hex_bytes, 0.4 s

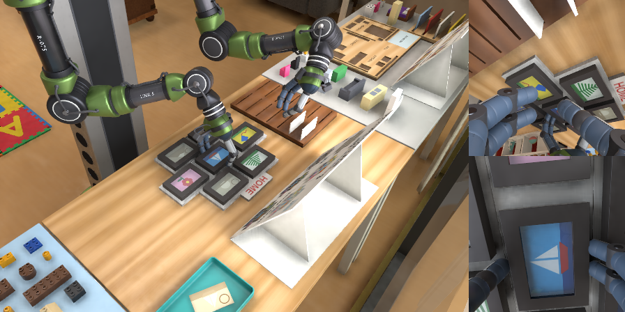R -22 810 808, -2 100 0, -76 -1 64, 74, tips 0 -44 144, 12 47 147, -12 47 147. L 175 708 906, -49 86 -9, 17 0 -98, 19, tips 0 19 146, 12 -17 147, -12 -17 146. Base. Camera 839, 2 71 71, 100 -4 0

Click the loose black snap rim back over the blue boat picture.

7FB7F87C78008008005EE8008008008008267F580081C7EF800800800800800800D80800800800800800800800800800800800800
